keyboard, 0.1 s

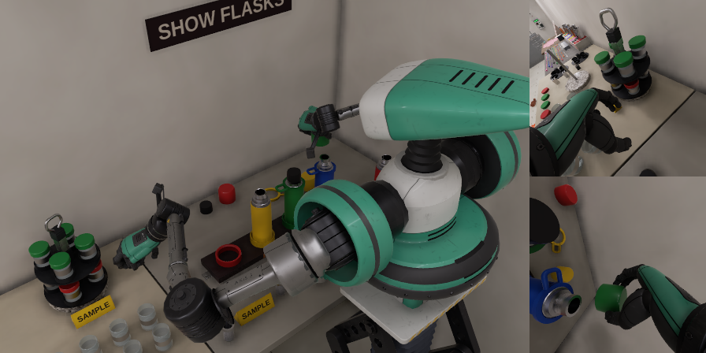R 140 846 1352, 43 71 56, -79 0 61, 49, tips 15 14 124, 25 78 125, 7 79 125, -10 43 56, -22 41 51. L -369 988 971, -9 96 25, 94 0 33, 62, tips 15 -8 124, 24 -85 125, 7 -85 125, -10 -40 66, -22 -39 59. Base. Camera 1116, -2 60 80, 100 3 0

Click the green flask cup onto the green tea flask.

R> a13 r3 s20 q1 x15
